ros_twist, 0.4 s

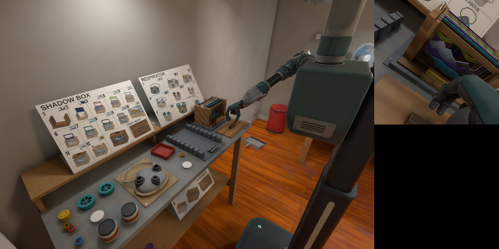R 447 -235 899, 2 0 -100, 100 -7 2, 28, tips 15 26 124, 24 68 125, 6 68 126, -10 40 66, -22 39 60. Base. Camera 24 702 1447, 56 -66 -50, -77 -63 -4

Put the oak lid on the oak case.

twist: {linear: {x: 0.000, y: 0.002, z: -0.009}, angular: {x: -0.01, y: 0.02, z: 0.03}}
gripper: {position: 0.028}
thumb: {thumb_x: 0.000, thumb_y: 0.000, thumb_z: 0.000}
index: {index_x: 0.000, index_y: 0.000, index_z: 0.000}
middle: {middle_x: 0.000, middle_y: 0.000, middle_z: 0.000}
ring: {ring_x: 0.000, ring_y: 0.000, ring_z: 0.000}
little: {little_x: 0.000, little_y: 0.000, little_z: 0.000}
cmd_vel: {linear: {x: 0.000, y: 0.000}, angular: {z: 0.000}}
